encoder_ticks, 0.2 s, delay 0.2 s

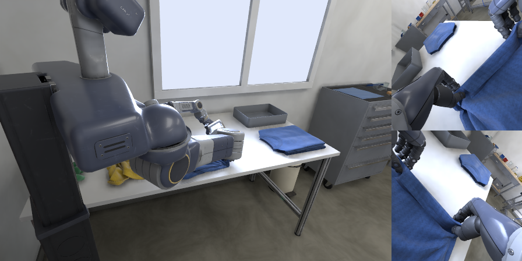R joints -15 73 -97 32 52 -54 69, 649 86 838, -3 1 -100, 100 -6 -3, 3, tips 10 32 125, 22 50 126, 4 52 127, -12 47 122, -28 48 109. L joints 19 68 -42 13 68 -54 -55, 715 282 839, -2 2 -100, -84 54 3, 0, tips 23 -37 125, 22 -54 127, 5 -49 126, -11 -43 120, -27 -49 109. Torso joints 603. Base. Camera -104 -548 1491, 57 69 -46, 78 -62 4
1875,2884,944,2414,2642,1434,2832,3,10,32,125,22,50,126,4,52,127,-12,47,122,-28,48,109,2266,2823,1567,2201,2827,1435,1421,0,23,-37,125,22,-54,127,5,-49,126,-11,-43,120,-27,-49,109,603,0,0,2048

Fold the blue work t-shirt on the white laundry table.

1874,2884,942,2415,2637,1433,2836,0,15,36,123,21,61,126,4,65,127,-13,62,123,-30,67,110,2269,2824,1566,2206,2824,1431,1425,0,16,-36,123,21,-63,127,4,-64,126,-13,-66,123,-30,-67,110,603,0,0,2048
